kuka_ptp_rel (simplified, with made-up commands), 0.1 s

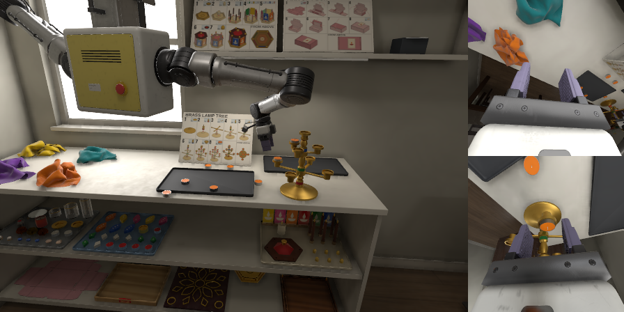R joints 45 82 -74 120 58 -79 134, 348 -471 192, 0 -26 -97, 100 1 0, 52. L joints 7 126 -30 134 106 -52 -117, 290 460 382, 0 0 -100, 60 -80 0, 52. Torso joints 580. Base. Camera -802 -692 570, 89 30 -35, 32 -95 1

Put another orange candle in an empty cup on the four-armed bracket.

R: PTP_REL {A1 -0.98, A2 -2.13, A3 -2.36, A4 -0.57, A5 -3.51, A6 1.58, A7 0.20}
L: PTP_REL {A1 0.12, A2 0.07, A3 -0.01, A4 0.00, A5 0.14, A6 -0.07, A7 -0.11}
